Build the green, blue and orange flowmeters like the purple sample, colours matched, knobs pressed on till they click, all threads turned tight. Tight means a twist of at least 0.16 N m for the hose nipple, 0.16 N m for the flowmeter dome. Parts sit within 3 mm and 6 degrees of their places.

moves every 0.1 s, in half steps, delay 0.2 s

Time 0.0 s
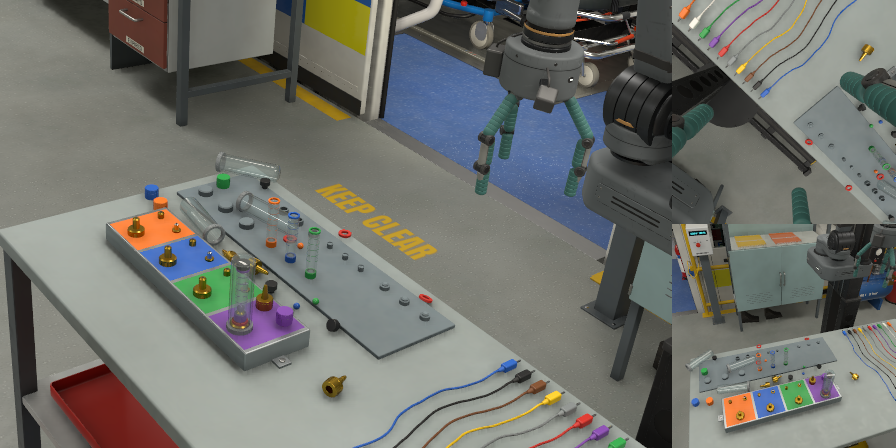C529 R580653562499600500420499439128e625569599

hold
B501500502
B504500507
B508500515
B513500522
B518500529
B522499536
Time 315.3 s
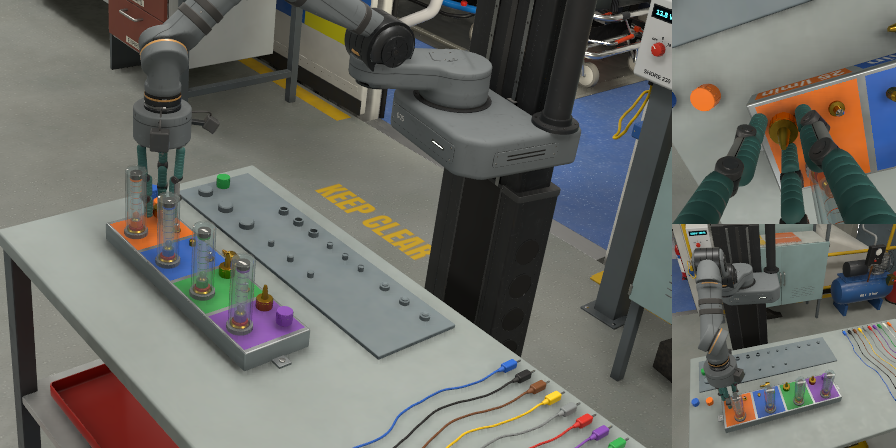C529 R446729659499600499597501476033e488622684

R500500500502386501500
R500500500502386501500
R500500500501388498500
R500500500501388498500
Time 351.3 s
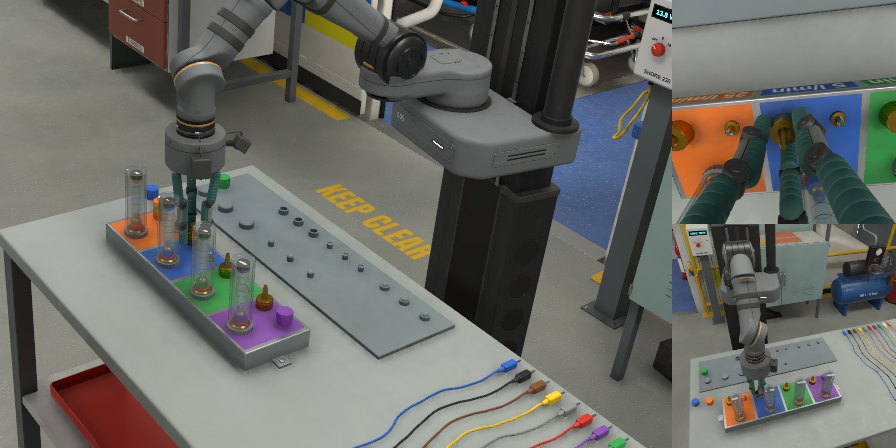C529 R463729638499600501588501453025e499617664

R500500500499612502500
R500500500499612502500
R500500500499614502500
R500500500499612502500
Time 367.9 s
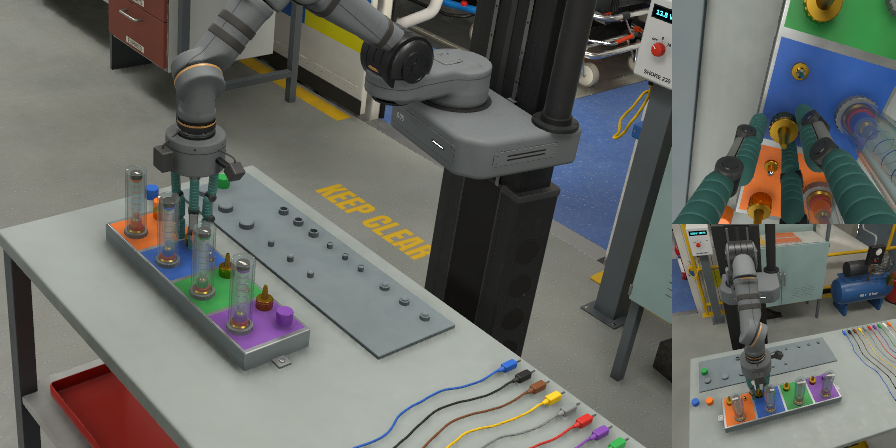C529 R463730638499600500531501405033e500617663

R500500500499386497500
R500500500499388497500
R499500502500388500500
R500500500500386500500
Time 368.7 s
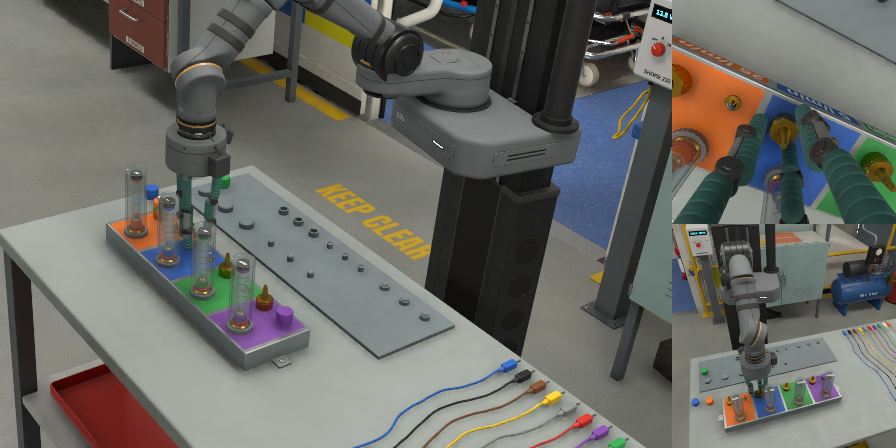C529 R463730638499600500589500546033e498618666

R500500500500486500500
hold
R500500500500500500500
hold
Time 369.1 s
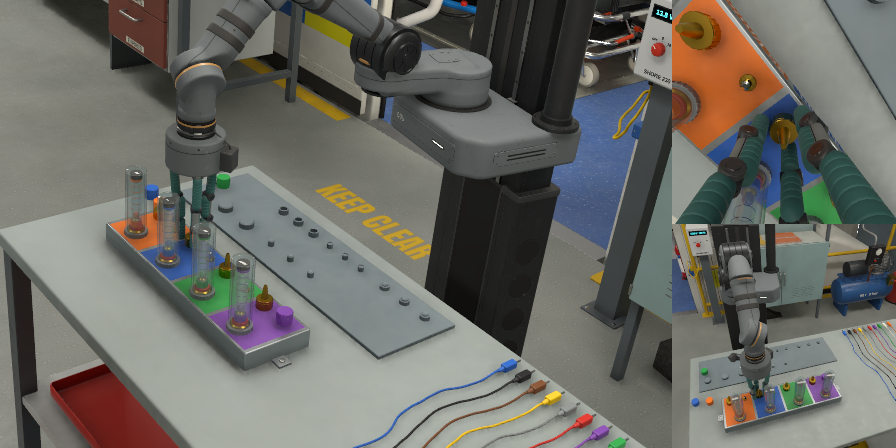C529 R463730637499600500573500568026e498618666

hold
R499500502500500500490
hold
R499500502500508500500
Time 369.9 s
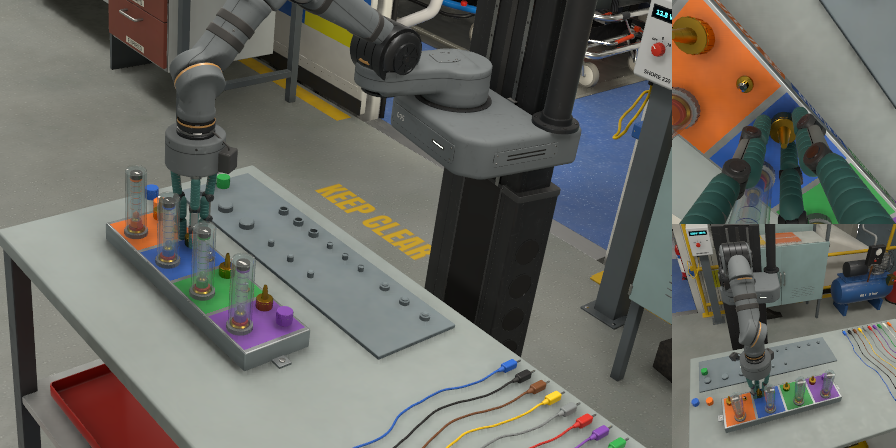C529 R463730637499600500588501547025e498618666

R500500500501616503500
R499500502499616502500
R499500502500614500500
R500500500500614500500
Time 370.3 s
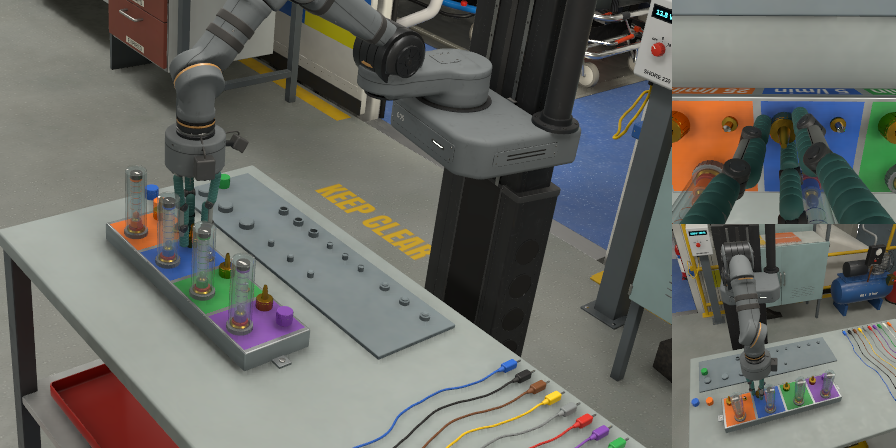C529 R463730637499600500592501462025e499618665

R502500501500616500500
R502500501502614501500
R502500501502614501500
R502500501499614502500
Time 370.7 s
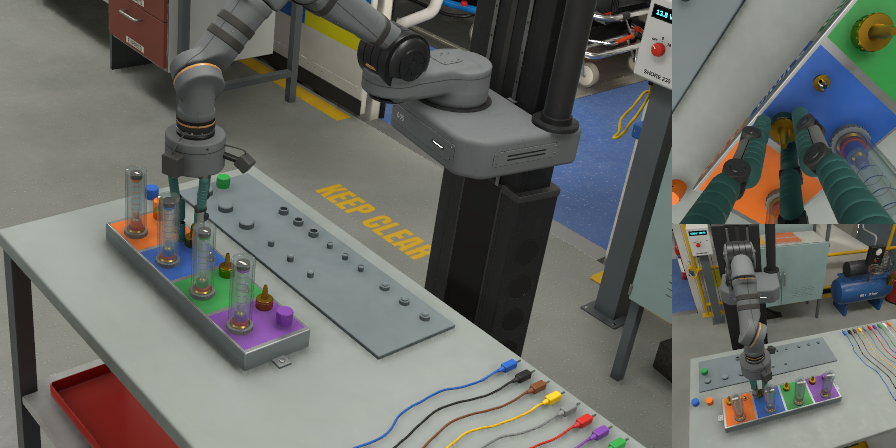C529 R463730637500600500529500404025e500617663

R500500500499616502500
R500500500500616500500
R500500500500614500500
R500500500500614500500
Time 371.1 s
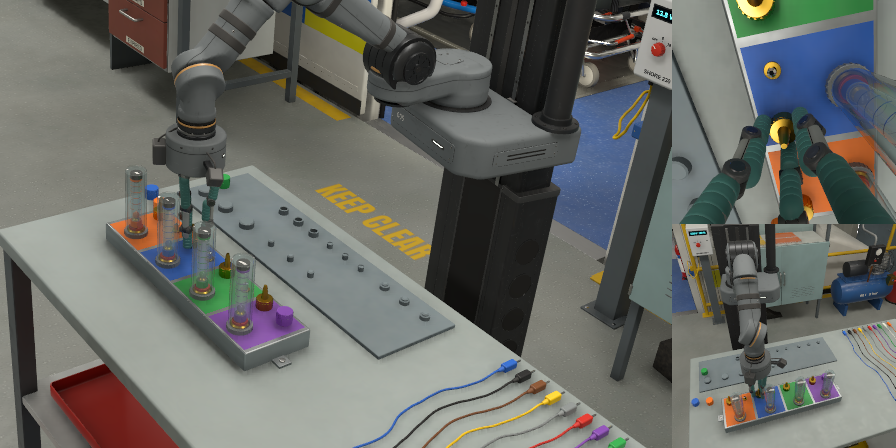C529 R463730638499600500445499416025e501618661

R500500500500614500500e513508488
R500500500500616500500
R500500500500616500500
R500500500500616500500
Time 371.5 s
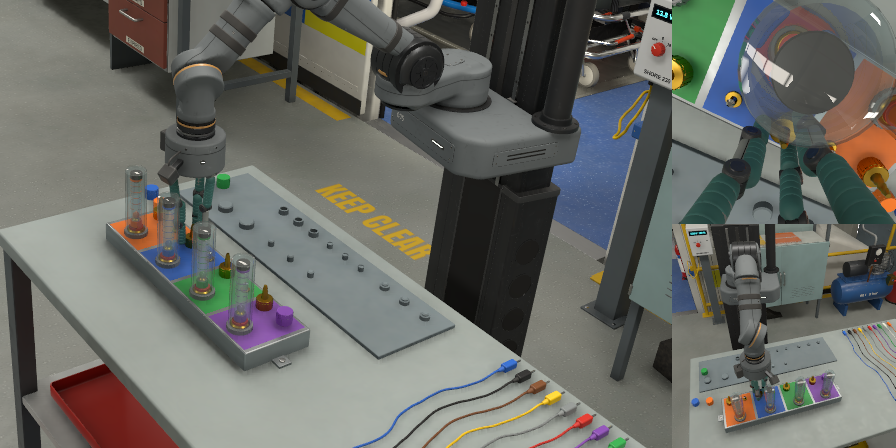C529 R463730638499600500401499488025e503619659

R500500500500620500500
R500500500501614503500
R502500501500572500500
R500500500498528499500
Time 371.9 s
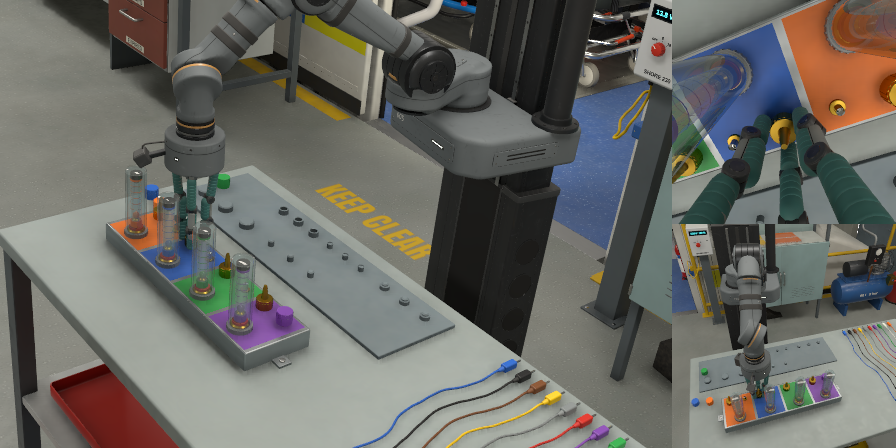C529 R463730638499600500426499567026e505620658

hold
hold
R500500500500502500510
hold
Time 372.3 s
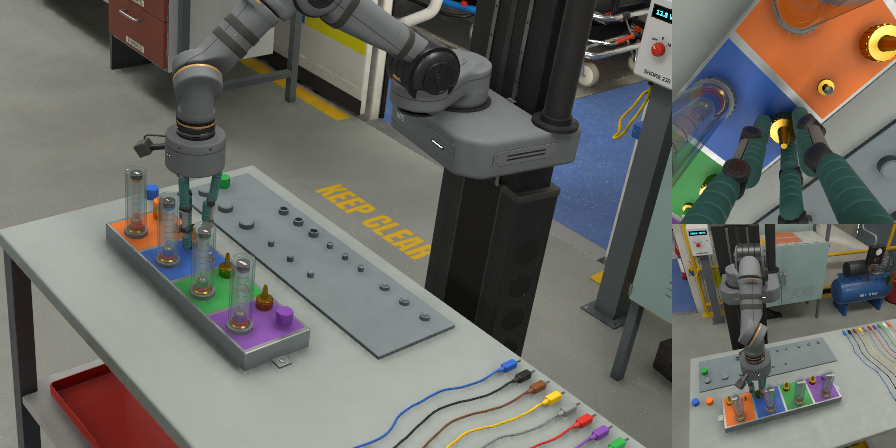C529 R463730638499600500441500581025e505620658

hold
hold
hold
hold
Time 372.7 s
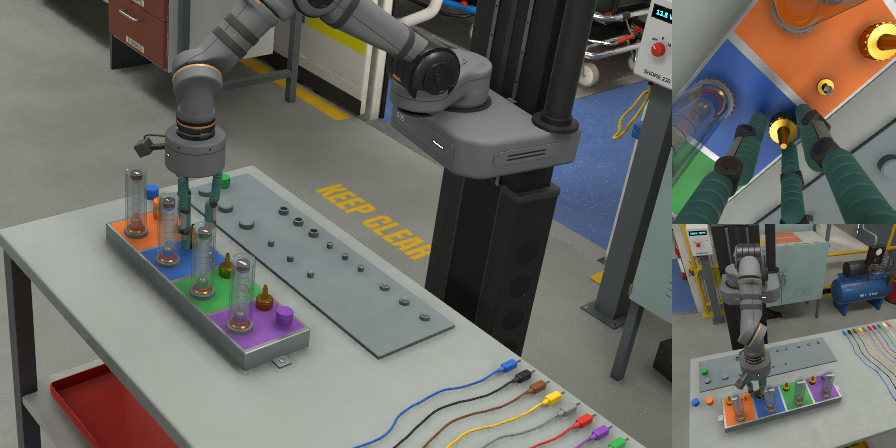C529 R463730638500600500442500582035e505620658

R500488500
R500470500
R499448504501498498500
R496430509501494498500
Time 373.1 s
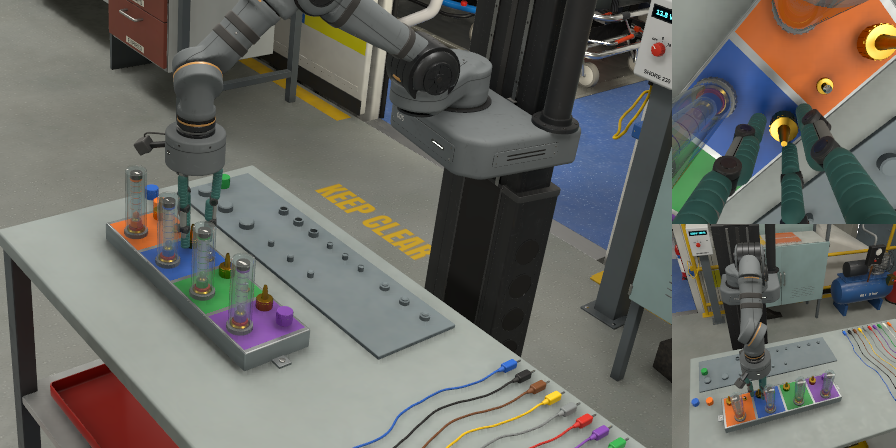C529 R463727638499600500442500582035e506619659

R488432525500490500505
R481452544500488500500
R472478564501484498500
R463502582501482498500
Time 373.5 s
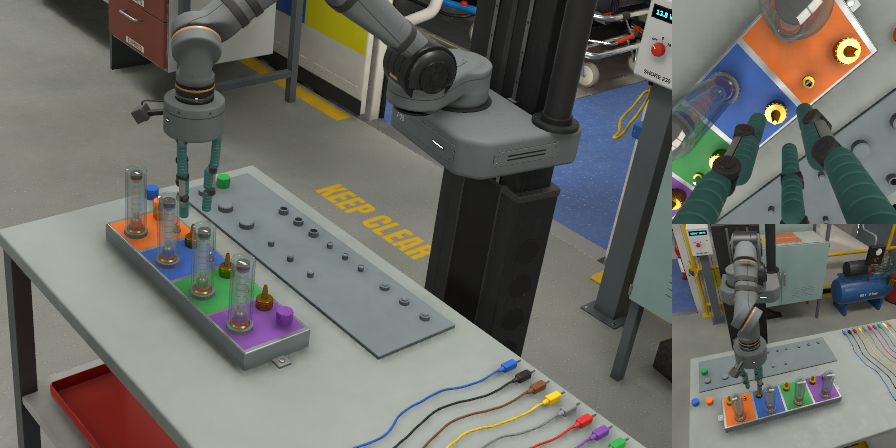C529 R460713643499600500437499577041e508612664

R457514591498482499500
R458516593498484499500
R459518591500484500500
R460524590502482501500
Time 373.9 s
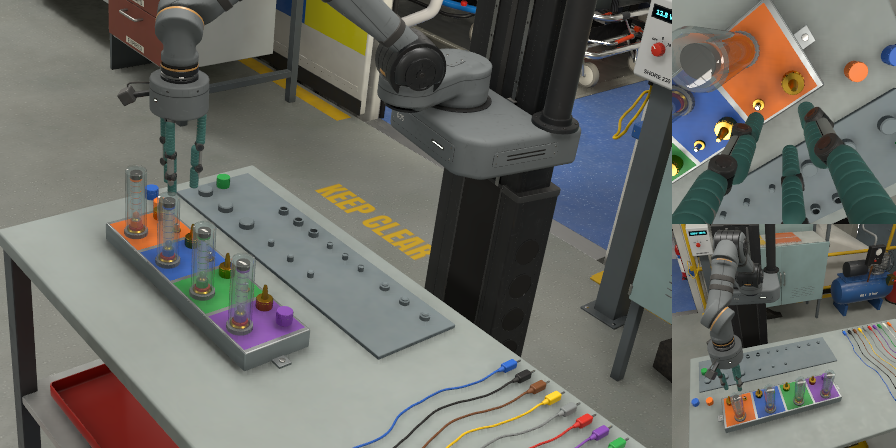C529 R451715662500600500427500568040e501612676

R465536576500482500500
R474552558500484500500
R484558537501486503500
R492550516501490503500
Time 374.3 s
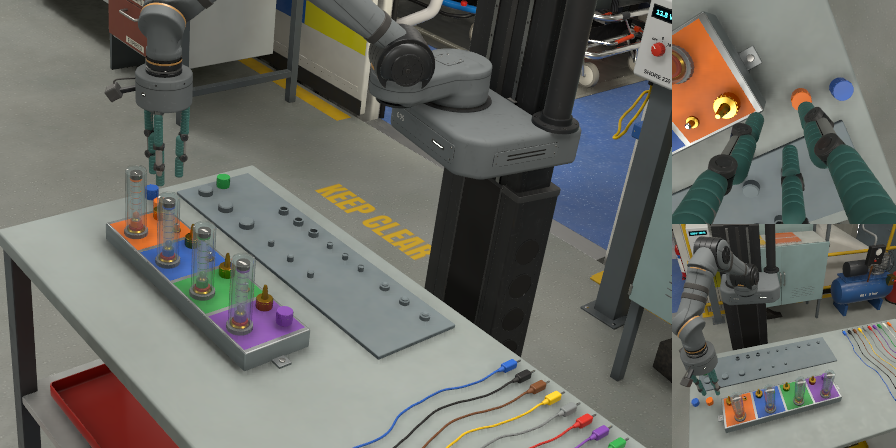C529 R443723679501600500418501558040e492618686

R499532504
R500514500
R500502500500500500500
hold
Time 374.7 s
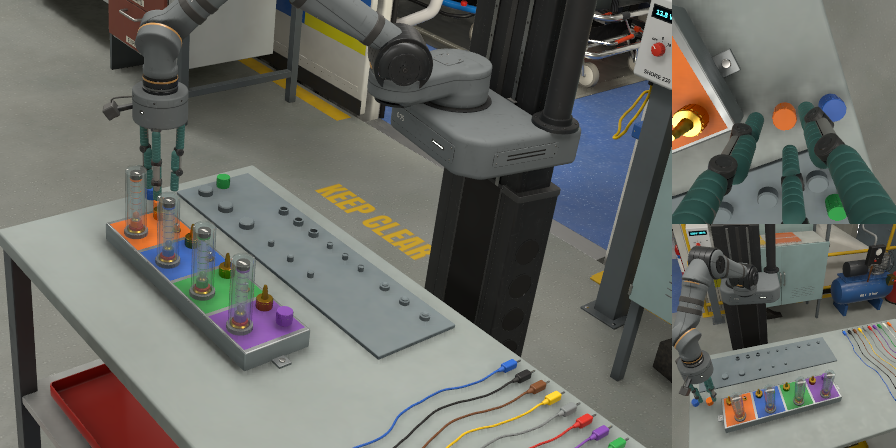C529 R442731681500600500416500554040e489622687

hold
R500516500
R500532500
R500536500
R500532500
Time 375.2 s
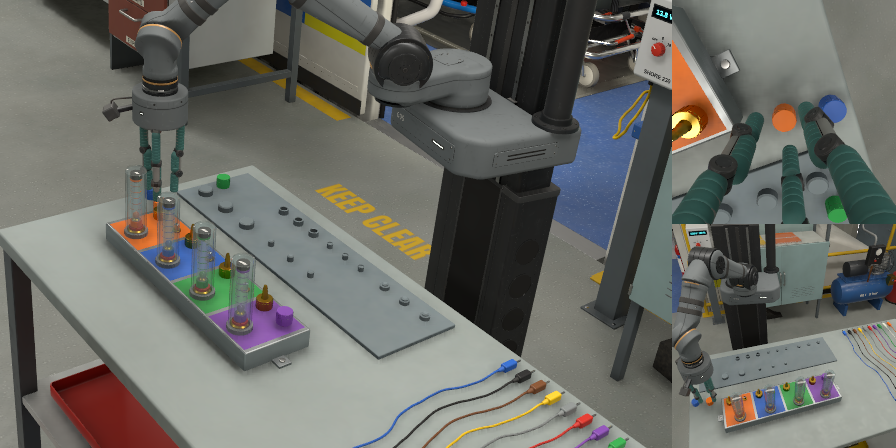C529 R442733682500600500416500554040e488624686

R500520500
R500508500
hold
hold
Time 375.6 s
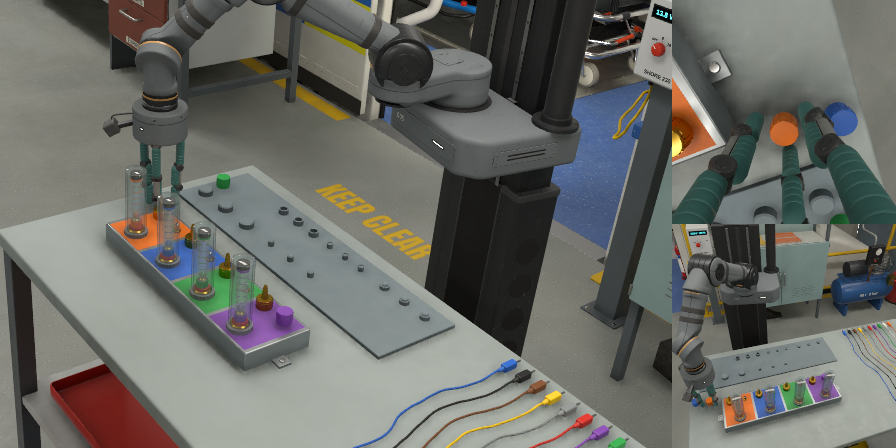C529 R442739682500600500416500554040e486626686

R500500500500500500478
hold
hold
hold
hold
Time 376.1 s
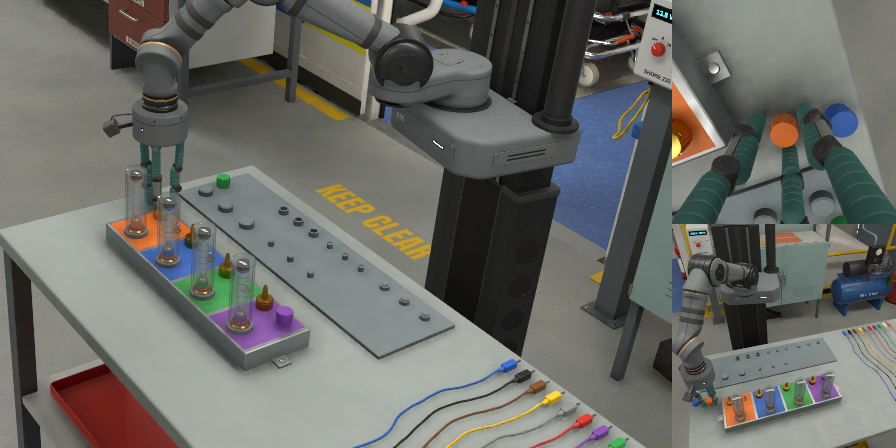C529 R442739682500600500416500554030e486626686

hold
hold
R500500500500500500492
hold
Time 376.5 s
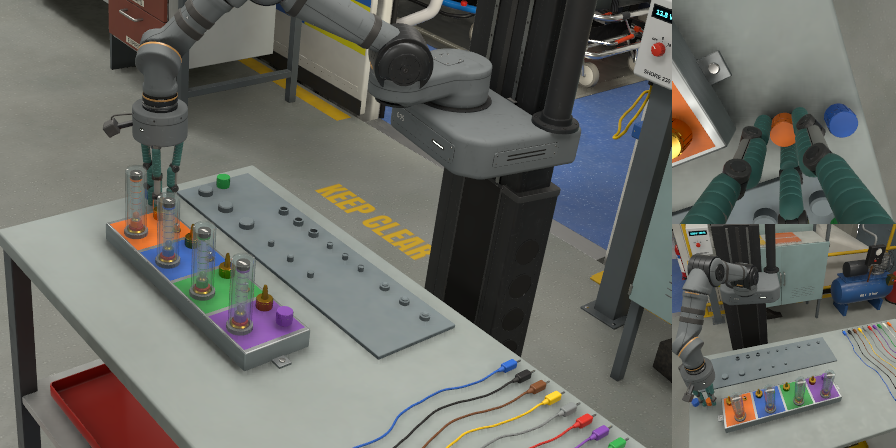C529 R442739682500600500416500554024e486626686

hold
hold
hold
R500478500
R501454496
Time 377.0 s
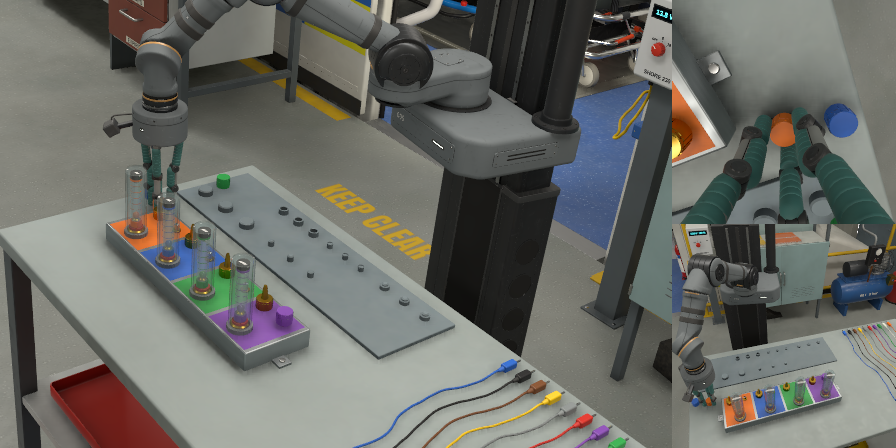C529 R442739682500600500416500554024e486626686

R506428483
R512414468
R522426442
R529446419
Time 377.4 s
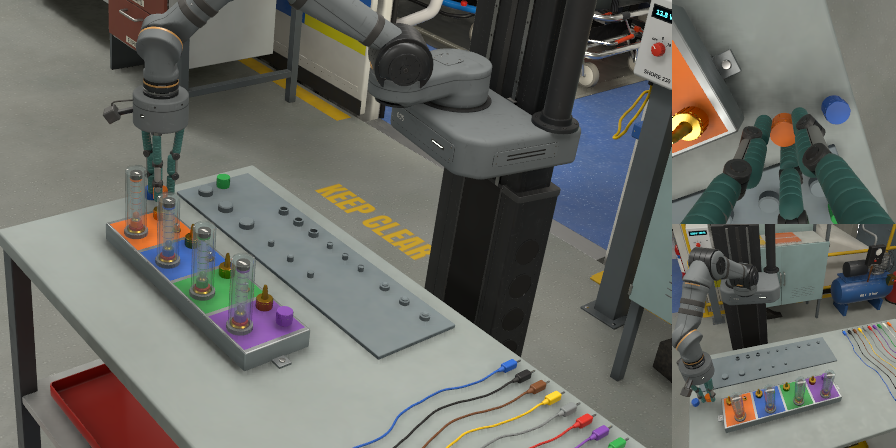C529 R443727679499600500416500554024e492618685

R533468406
R535486402
R530504415
R524518432
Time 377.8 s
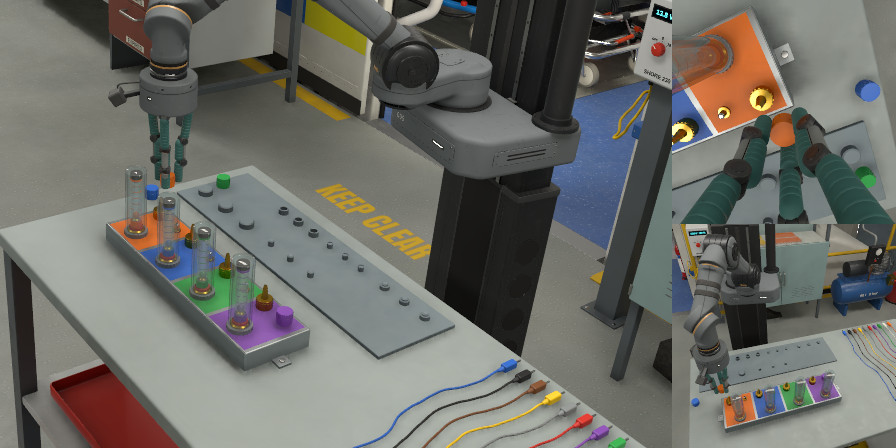C529 R450716661500600500416500554024e500614674

R513532460499500502500
R505536481
R502524494
hold
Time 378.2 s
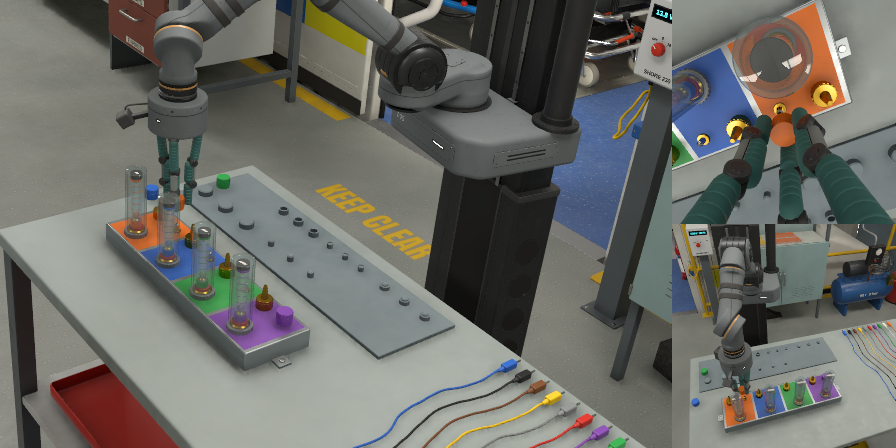C529 R454721649500600501416499554024e501617667

hold
hold
R497510501499500502500
R497520501
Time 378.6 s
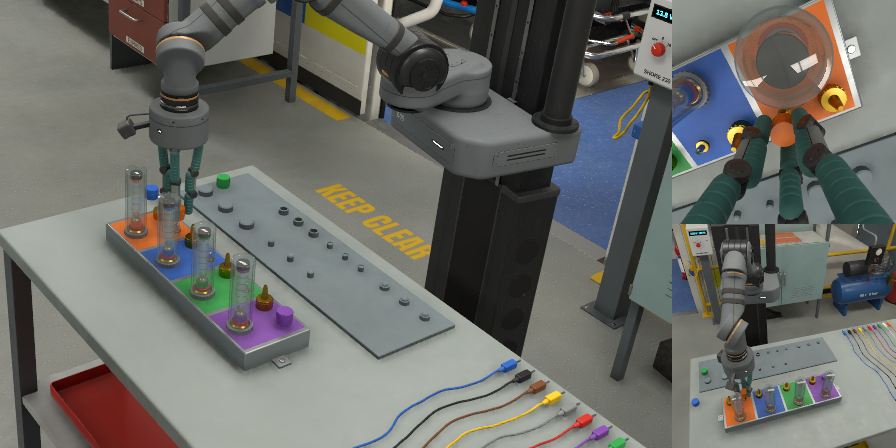C529 R454723648499600500416499554024e501617667

R500524500
R500524500
R500522500
R498520499
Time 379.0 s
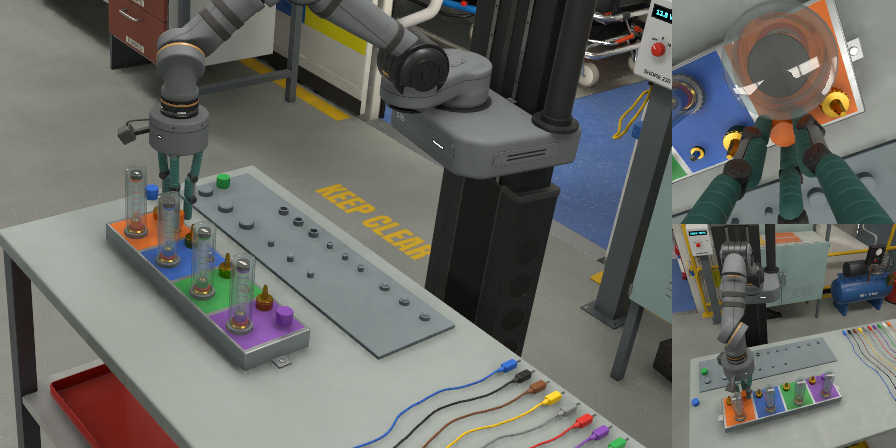C529 R454727648499600500416499554024e499620666

R498518499
R498526499
R498532499
R498534499
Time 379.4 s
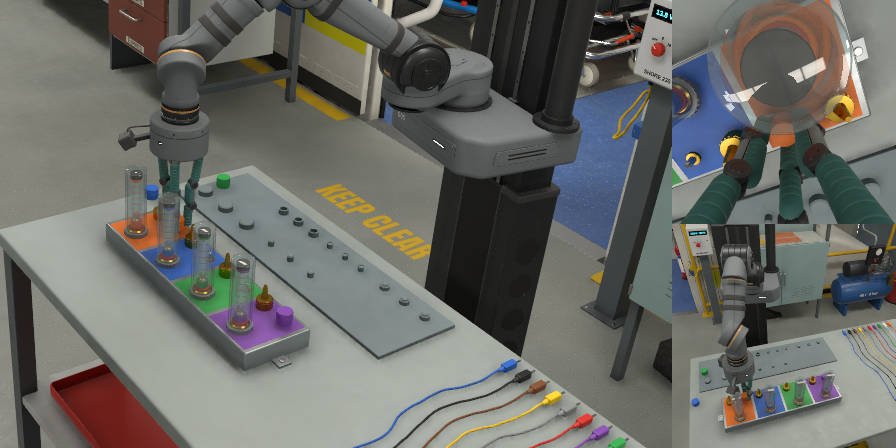C529 R454729648498600499416499554024e499621666

R498536499
R498534499
R498524499
R498512499
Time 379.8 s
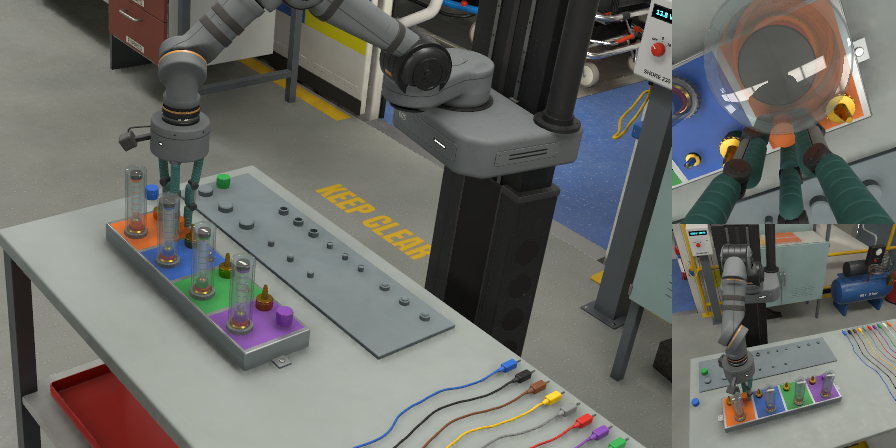C529 R454729648498600499416499554024e499621666

R498502499
R498494499
R498492499
hold
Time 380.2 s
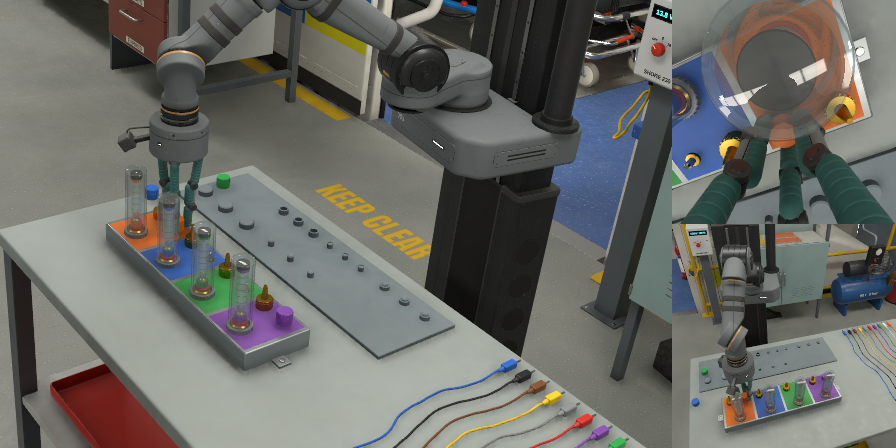C529 R454730648499600499416499554024e499620666

hold
R498490499500500500510
hold
hold
hold
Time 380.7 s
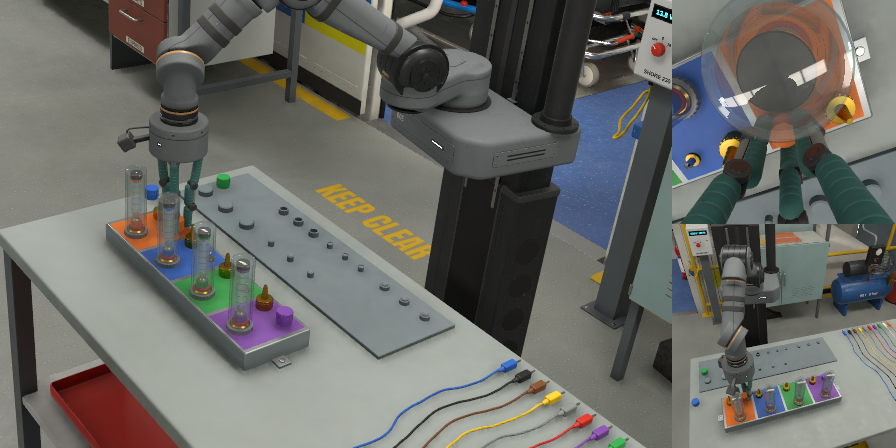C529 R454729648499600499416500554027e499620666

R502494501
R502474501503500499500
R500456506503500499506
R497448514501500498500
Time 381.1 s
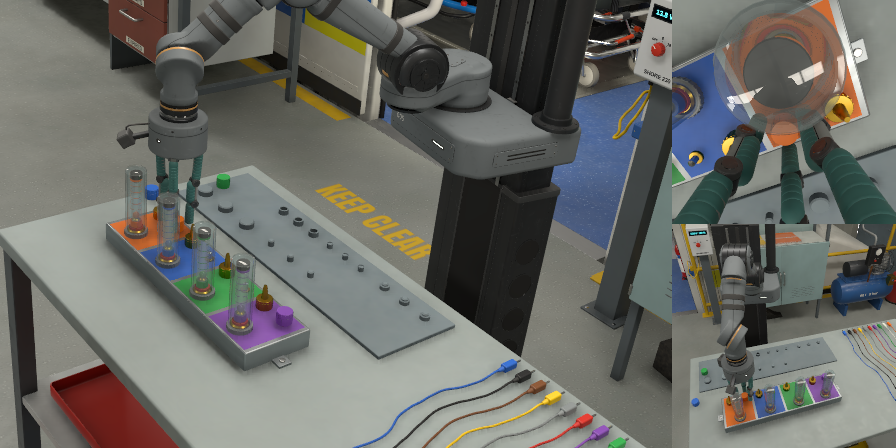C529 R454727648499600499416499554034e500618666

R488456532
R478476554
R472492573
R467502586
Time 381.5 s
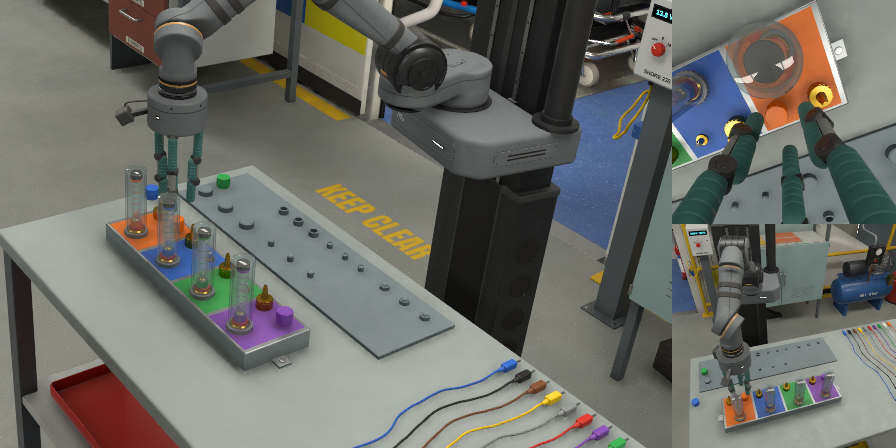C529 R452717653499600500416499554040e501614672

R465506592
R465506594
R465510592
R466516590500500500500
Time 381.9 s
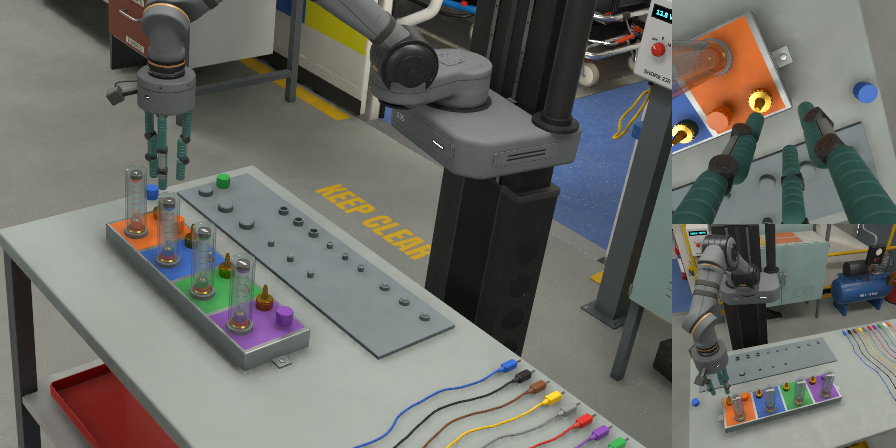C529 R445717672500600500416500554040e495615683

R472528575
R479546556
R487554534
R494548515
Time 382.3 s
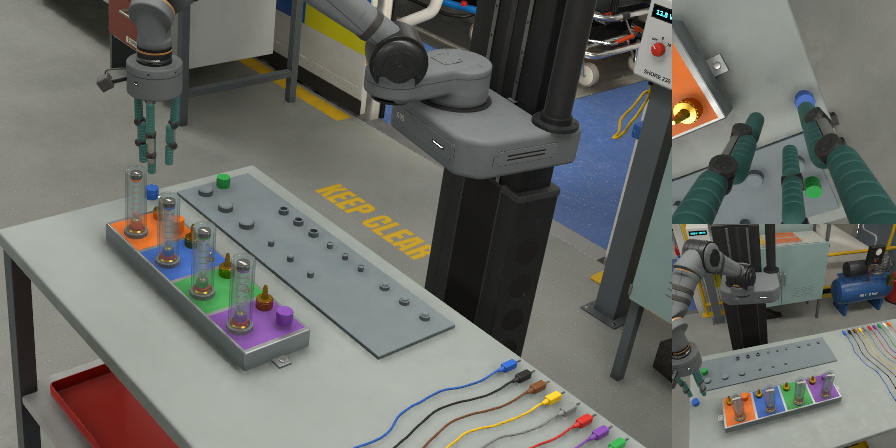C529 R438722690500600500416500554040e488620694

R498530506
R500512500
hold
hold
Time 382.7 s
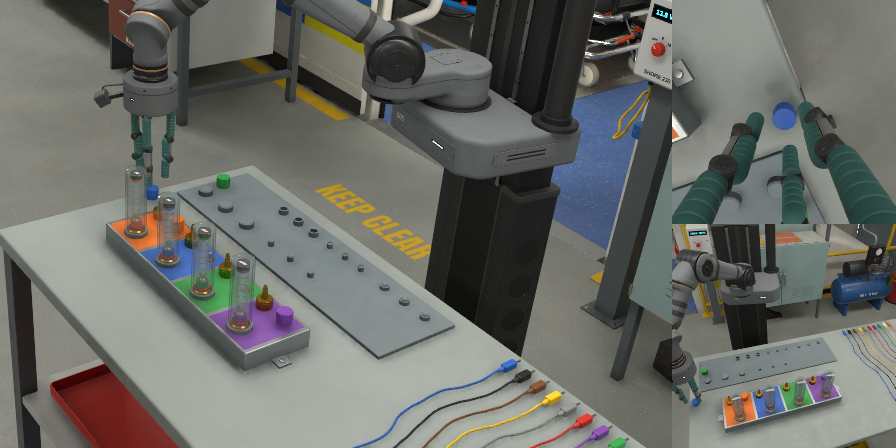C529 R436731694500600500416500554040e485624695

R500500500
R500510500
R500524500
R500532500
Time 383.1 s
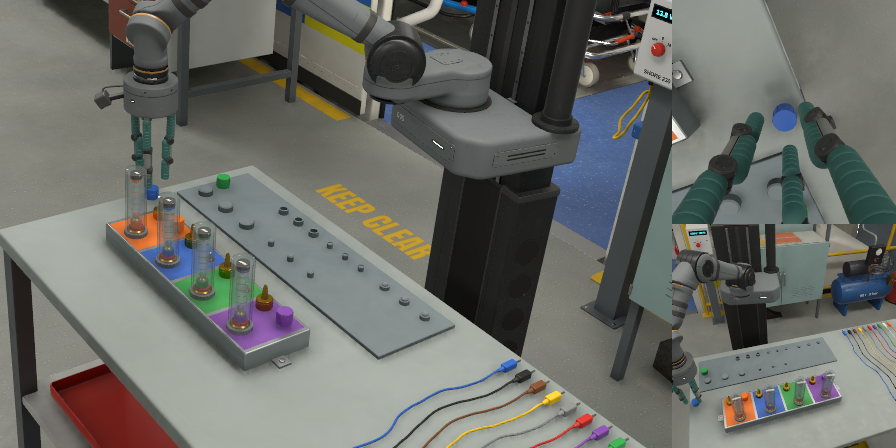C529 R436731694500600500416500554040e485624695

R500534500
R500528500
R500516500
hold
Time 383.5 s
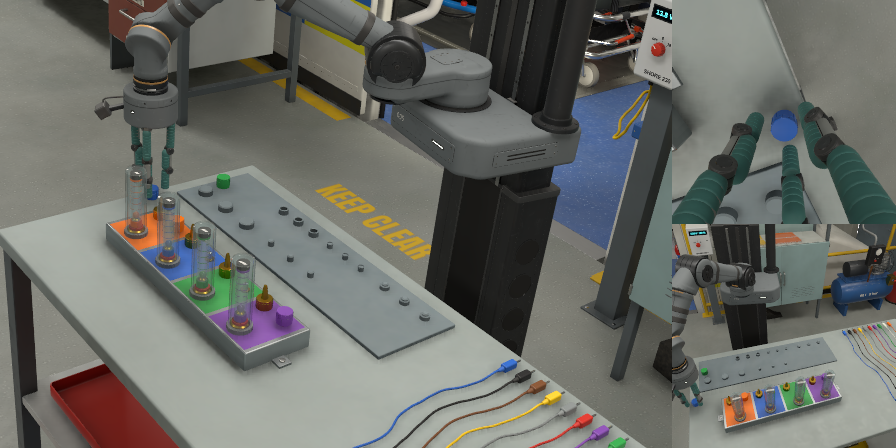C529 R436738694500600500416500554040e483628695

hold
R500500500500500500478
hold
hold
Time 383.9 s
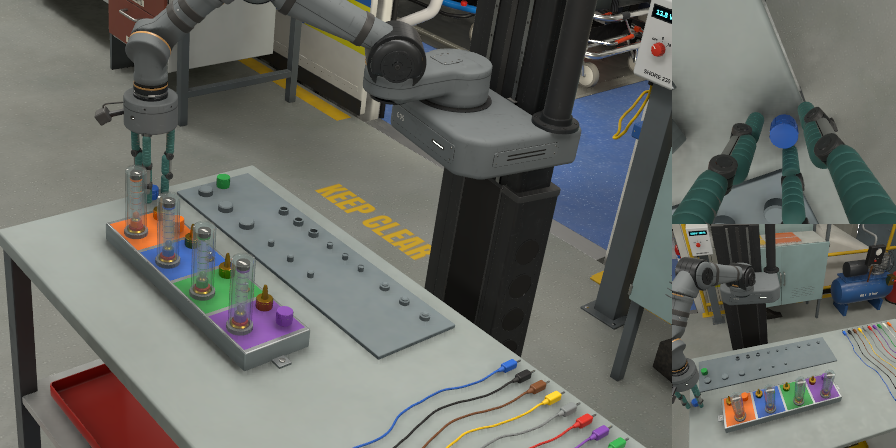C529 R436739694500600500416500554039e482629695

hold
hold
hold
hold
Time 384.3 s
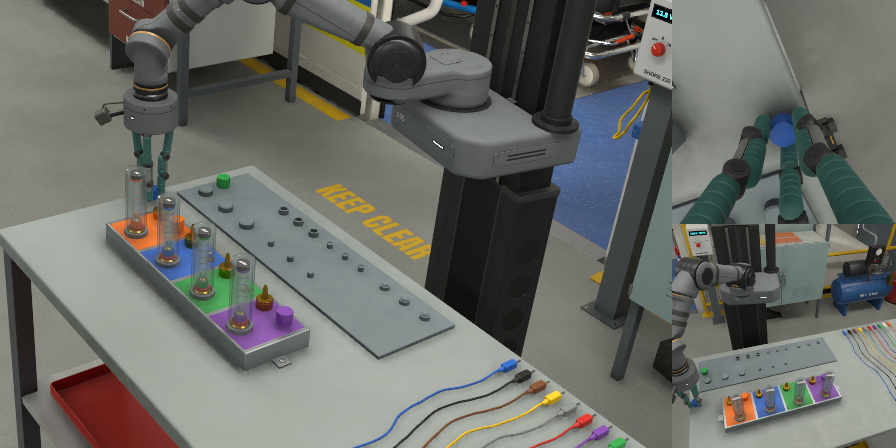C529 R436739694500600500416500554024e482629695

R500500500500500500492
hold
hold
hold
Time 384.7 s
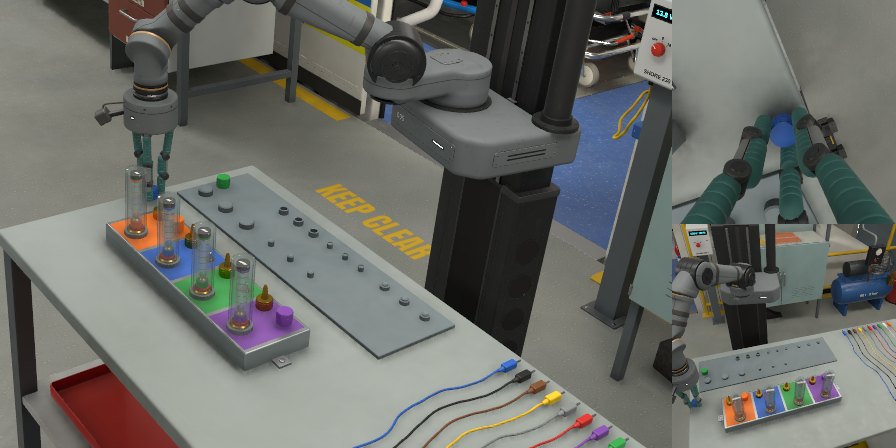C529 R436739694500600500416500554024e482629695

hold
R501482498
R501458496500498500500
R506434489500496500500
R514420475500494500500
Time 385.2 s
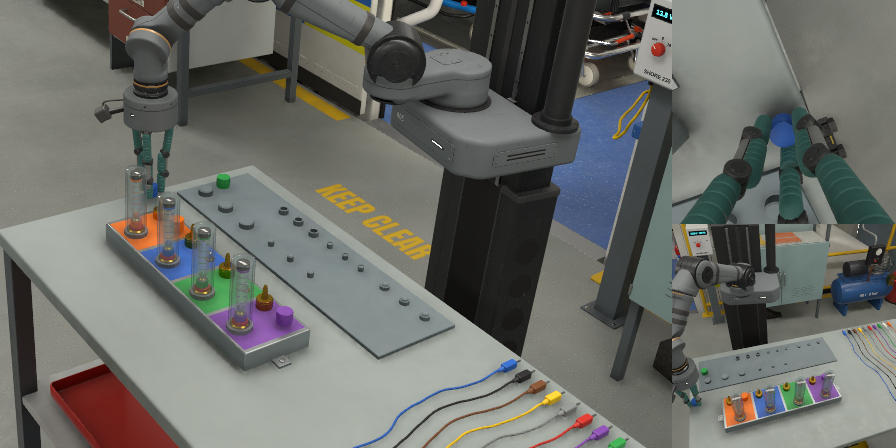C529 R436735693500600500416500554024e484626694

R524426453501492498500
R535444436501490498500
R540468423501490498500
R544484412499490497500
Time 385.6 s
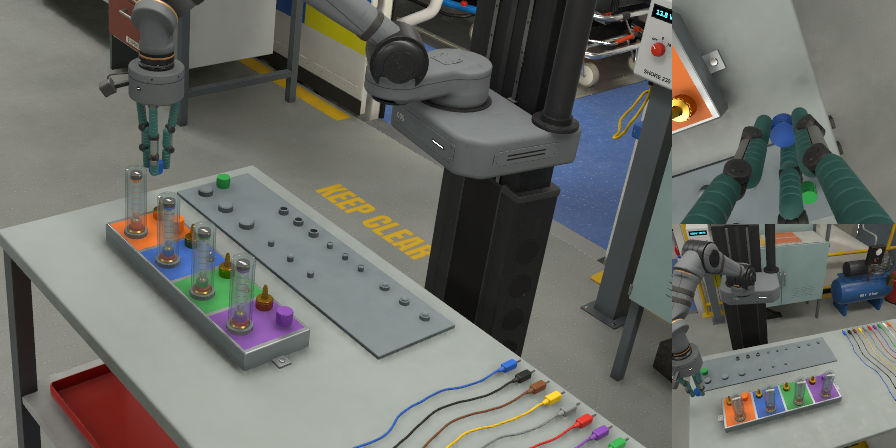C529 R441719684499600500413499548024e492616689

R545494408501490498500
R547498409500490500500
R547498409500492500500
R547496411498492499500
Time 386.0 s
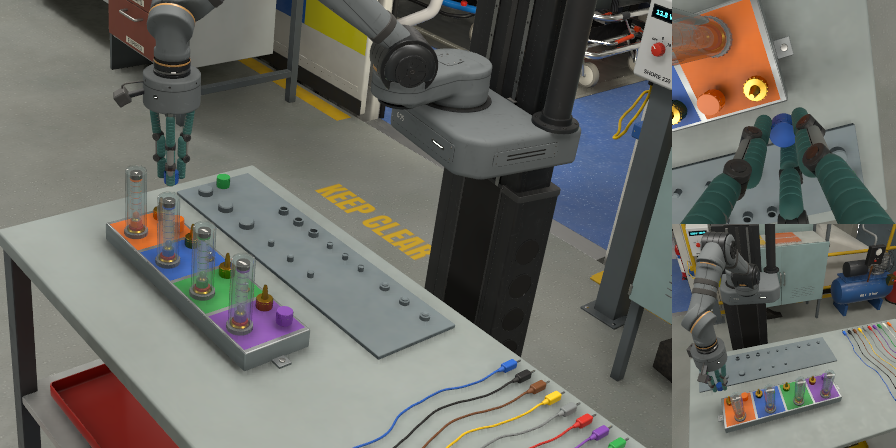C529 R452717664500600500409500542024e500612677

R544496412498490499500
R544498412500490500500
R547498411501490498500
R546500413500492500500
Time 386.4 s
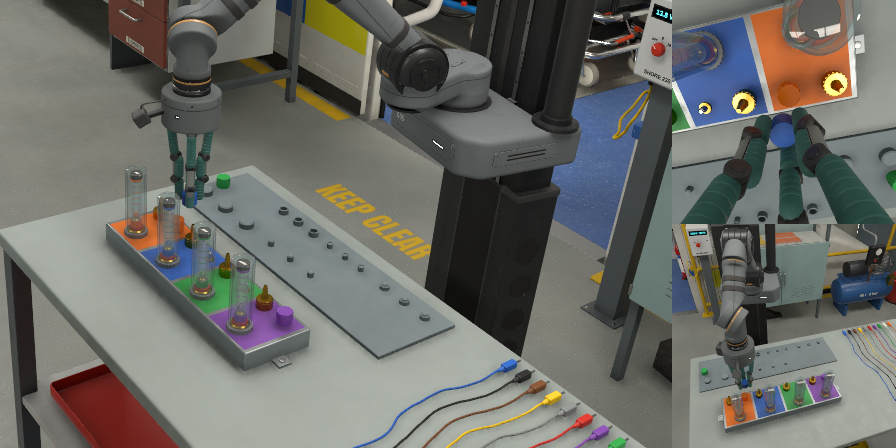C529 R462716645500600500406500535024e508611665

R536510428499494502500
R527522446497496501500
R514532469
R505534487
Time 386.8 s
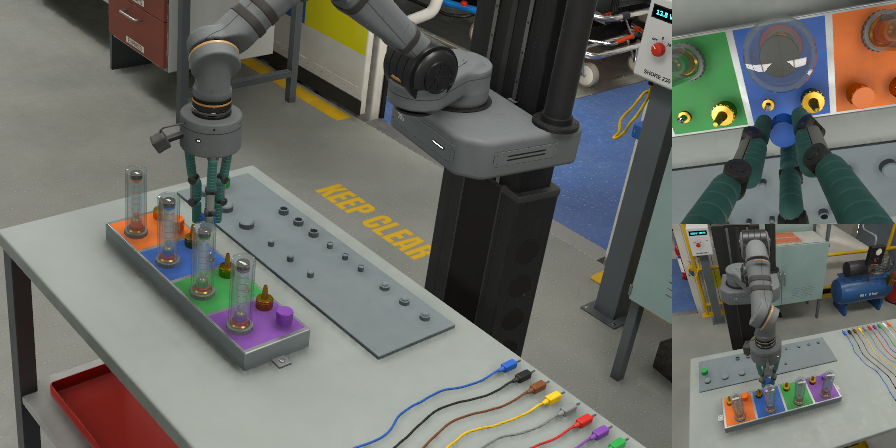C529 R471719629499600500405499530024e513613656

R501522496499500502500
hold
hold
hold
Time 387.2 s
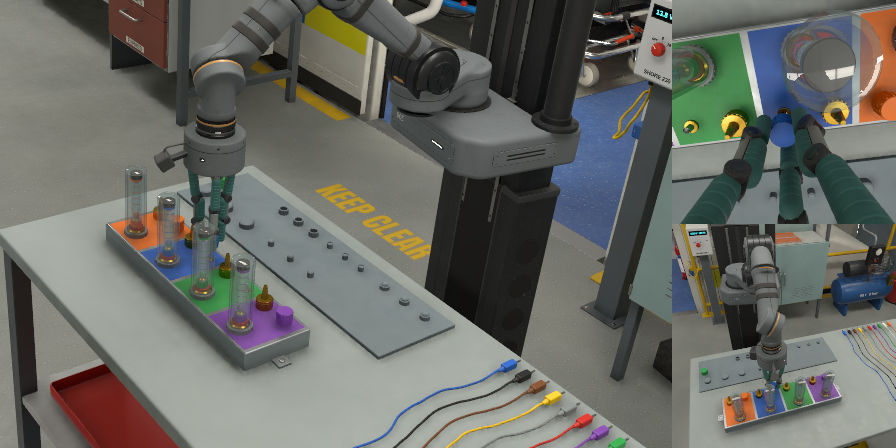C529 R471723627499600499405499530024e512615654

R498510499
R498520499
R498524499
R498522499
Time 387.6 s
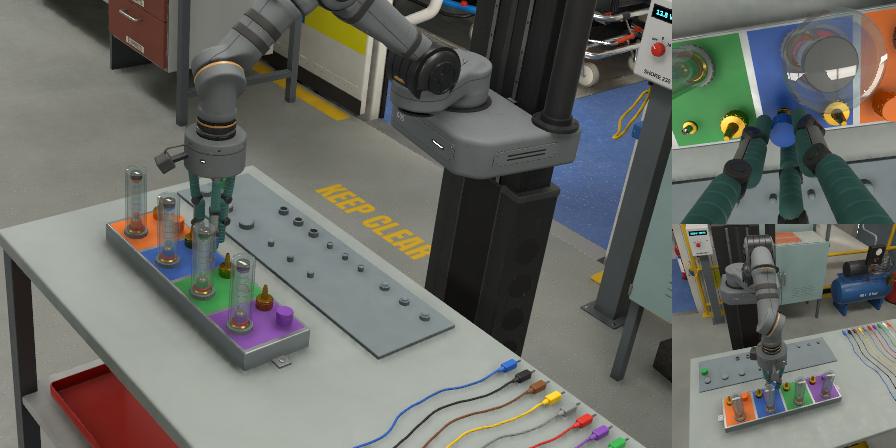C529 R471725627499600500405499530024e511616653

R500520500
R500520500
R500518500
R500524500
